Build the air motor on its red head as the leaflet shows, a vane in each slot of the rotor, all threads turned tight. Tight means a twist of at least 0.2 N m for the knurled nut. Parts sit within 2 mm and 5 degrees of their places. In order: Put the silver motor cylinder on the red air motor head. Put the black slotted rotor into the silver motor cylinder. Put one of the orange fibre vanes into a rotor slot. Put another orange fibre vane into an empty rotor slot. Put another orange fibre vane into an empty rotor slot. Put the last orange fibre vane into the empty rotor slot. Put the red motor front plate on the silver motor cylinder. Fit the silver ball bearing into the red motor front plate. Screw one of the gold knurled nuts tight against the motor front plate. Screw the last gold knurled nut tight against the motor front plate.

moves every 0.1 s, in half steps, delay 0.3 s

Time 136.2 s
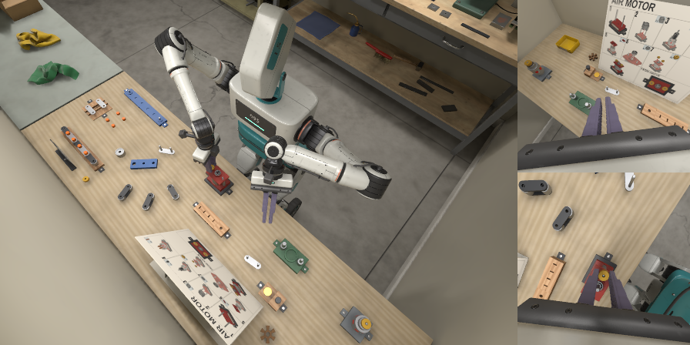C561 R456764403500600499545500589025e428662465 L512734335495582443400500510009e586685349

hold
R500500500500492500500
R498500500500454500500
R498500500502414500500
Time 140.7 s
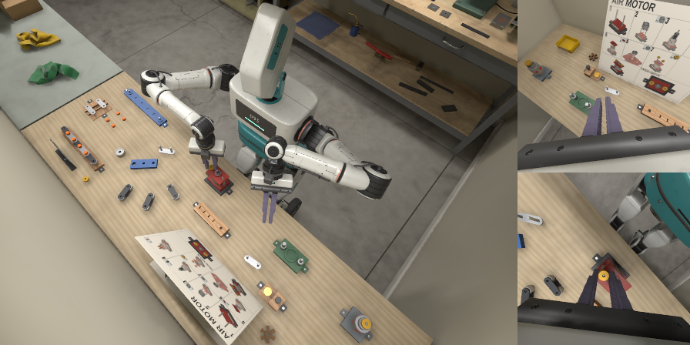C561 R456764404500600500596500471025e404699458 L512734335495582443400500510009e586685349

R496500500500606500500
R496500500500606500500
R494500502500608500500e508472510
R494500502500608500500
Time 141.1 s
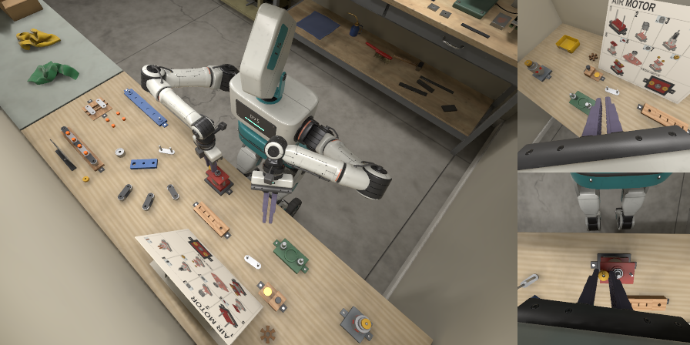C561 R456764404500600500555500416025e405695459 L512734335495582443400500510009e586685349

R494500502500606502500
R494500502500606502500
R494500504502606502500e514468506
R494500504502606502500
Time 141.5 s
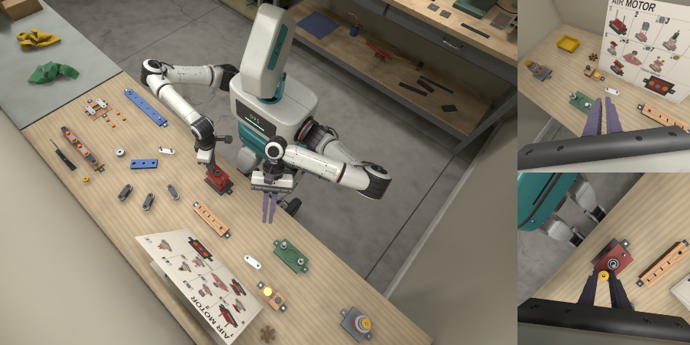C561 R456764403501600500477500403025e406690460 L512734335494582443400500510009e586685349

R496500504502606502500
R496500504502606500500e518470506
R496500504502606500500
R496500504502606500500
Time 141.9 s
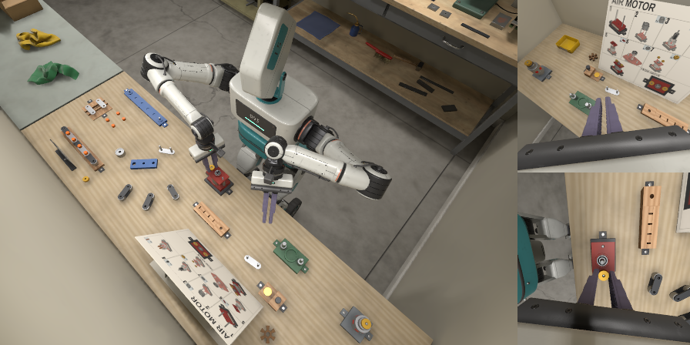C561 R456764403501600499414500449025e409684461 L512734335495582443400500510009e586685349

R498500504502606500500
R498500504502606500500e526464505
R498500504502606500500
R498500504502606500500
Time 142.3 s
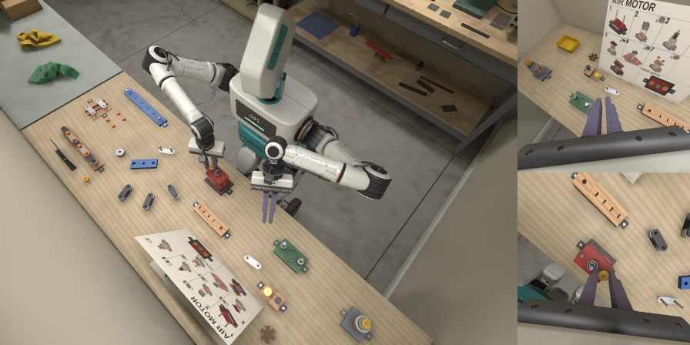C561 R456764403500600499407501536025e414677463 L512734335495582443400500510009e586685349

R498500504502606500500
R498500504502606500500e538464507
R500500504500606500500
R500500502500598500500
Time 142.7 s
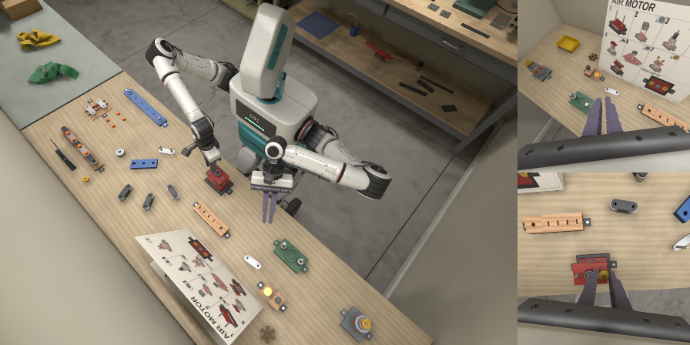C561 R456764403500600499452501588025e418671464 L512734335495582443400500510009e586685349

R498498502502562500500
hold
hold
hold
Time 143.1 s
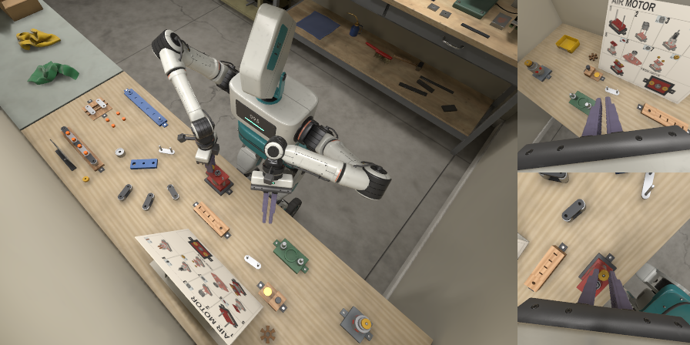C561 R456764403500600499528501596025e426664465 L512734335495582443400500510009e586685349

R498498502500514502500
R498498502500526502500
R498498502500518500500
hold
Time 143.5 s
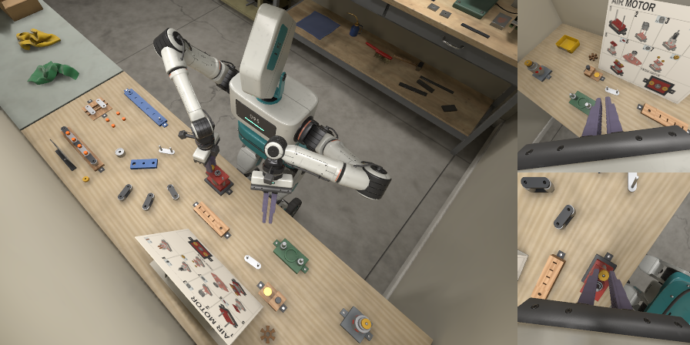C561 R456764403500600500537500593025e427663465 L512734335495582443400500510009e586685349

hold
R498498502502500502510
R498498502502500502505
hold
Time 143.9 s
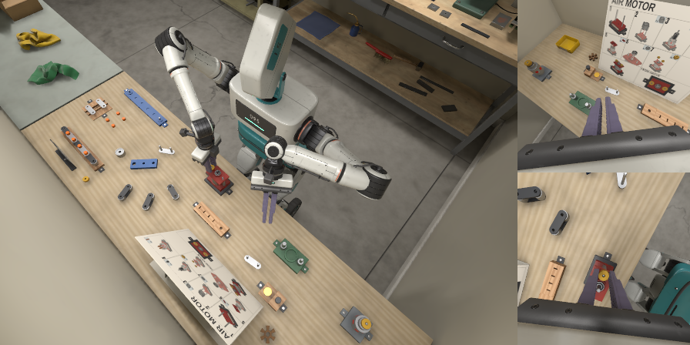C561 R456764403501600499548500588025e429662465 L512734335495582443400500510009e586685349

R498498502500500500500
hold
hold
R502502498500476500500
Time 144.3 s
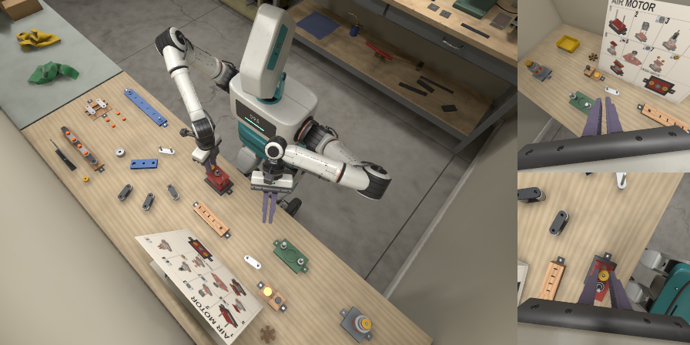C561 R456764404500600500548500588028e429662465 L512734335495582443400500510009e586685349

R500502500500434500500
R498500500500404500500
R500500500500396500500
R500500500500398500500
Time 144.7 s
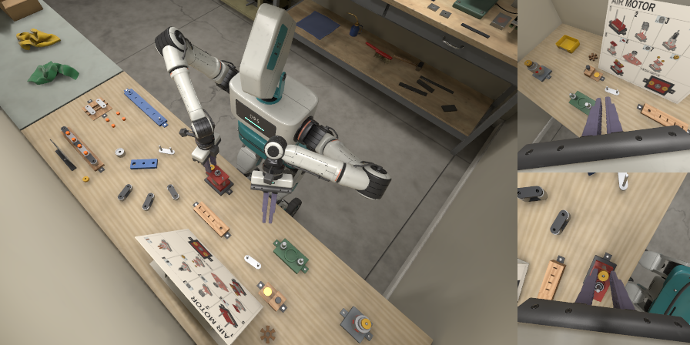C561 R456764404500600500541500591030e428662465 L512734335495582443400500510009e586685349

R500500500500398500500
R500500500500396500500e474528495
R500500500500396500500
R500500502500396500500
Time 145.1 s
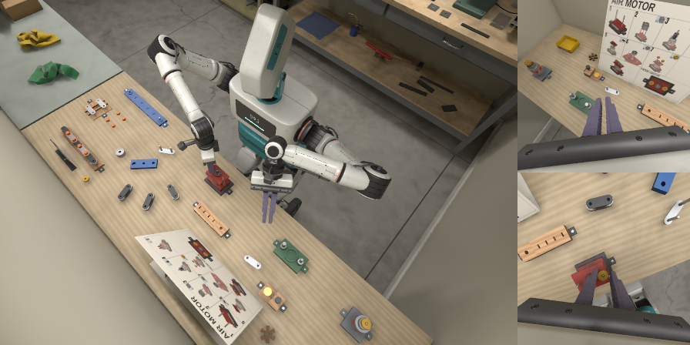C561 R455764404500600500467500594030e419670464 L512734335495582443400500510009e586685349

R500500502500398500500
R500500502500398500500e482526496
R500500500500396500500
R500502500500396500500
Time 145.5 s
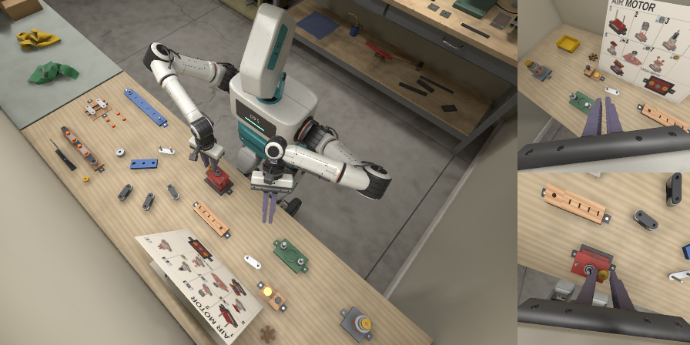C561 R456764403500600500409500542030e413677463 L512734335495582443400500510009e586685349

R500502500500396500500
R500500500500420500500e492516498
R502498498500464500500
R502500498500492500500
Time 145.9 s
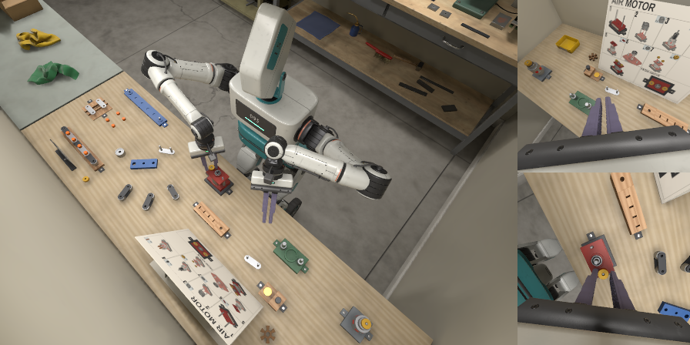C561 R456764404500600500406500465030e409684462 L512734335495582443400500510009e586685349

R500500500
hold
R500500500500500500471
hold
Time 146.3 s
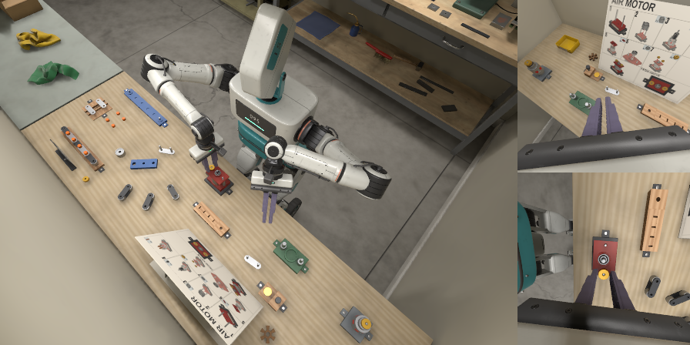C561 R456764404500600500425500434030e408686461 L512734335495582443400500510009e586685349

hold
hold
hold
hold
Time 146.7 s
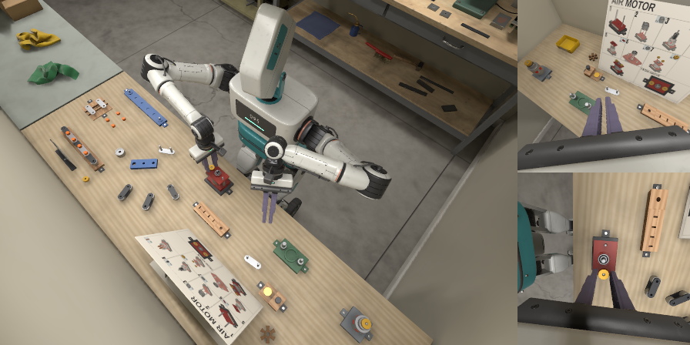C561 R456764404500600500425500433026e408686461 L512734335495582443400500510009e586685349

R498500500500524500500
R498500500500564500500
R498500500500590500500
R498500500500600500500e516470506
R498500500500600500500
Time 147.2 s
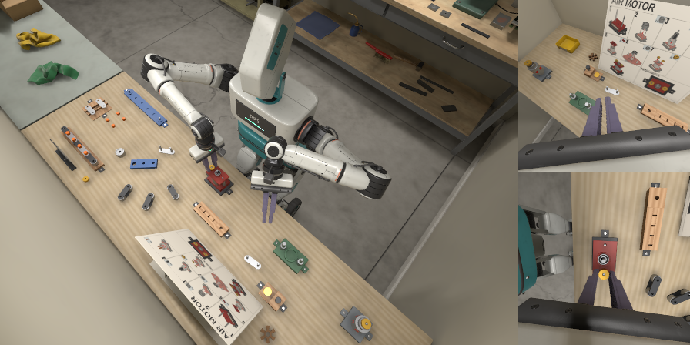C561 R456764404500600500421500439025e409685461 L512734335495582443400500510009e586685349

R498500500500600500500
R496500500500600500500
R496500500500600500500e524466506
R496500500500602502500
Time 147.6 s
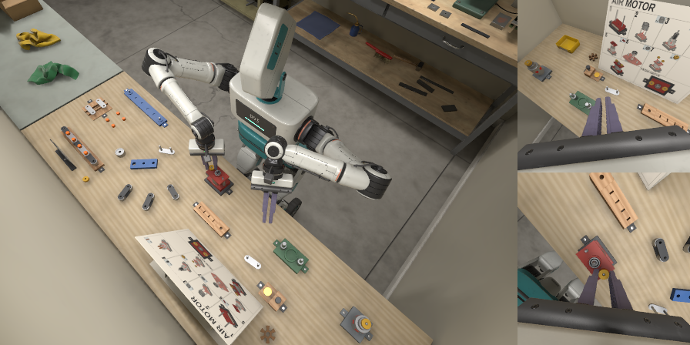C561 R456764404500600500400500506025e412680462 L512734335495582443400500510009e586685349

R496500500500602502500
R494500500500600502500
R494500500500602502500
R496500502500604500500
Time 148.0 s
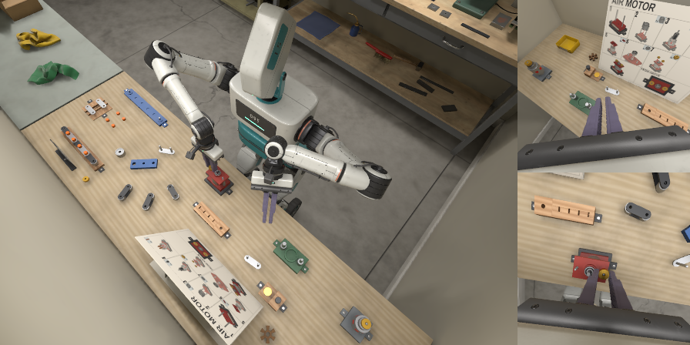C561 R456764404501600500432500574025e416673463 L512734335495582443400500510009e586685349

R500500504502602500500e542464505
R500500502502578500500
R500500502502540500500
R500500502500512500500
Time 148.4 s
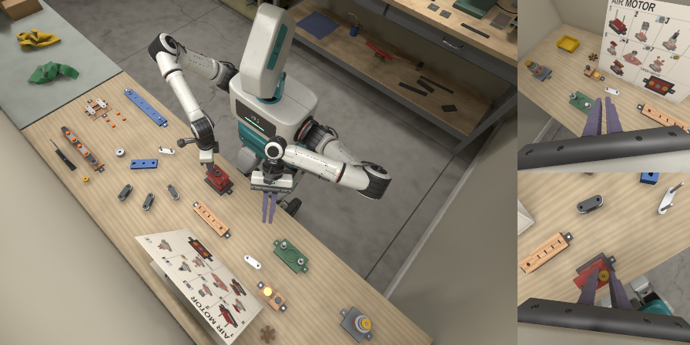C561 R456764403500600499502501600025e422667465 L512734335495582443400500510009e586685349

hold
hold
R500500502500514500500
R500500502500526500500
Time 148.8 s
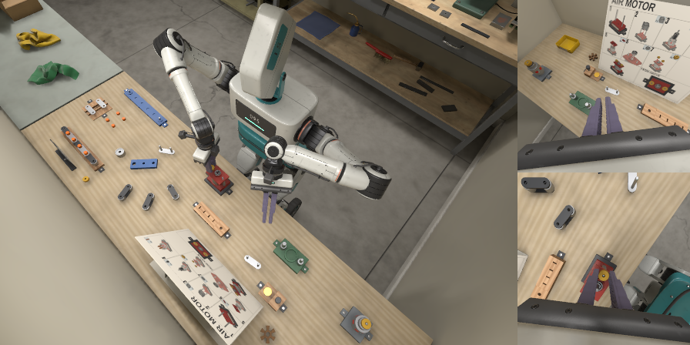C561 R456764403500600500536500593025e427663465 L512734335495582443400500510009e586685349

R500500500500518500500
hold
R500500500500502500500
hold
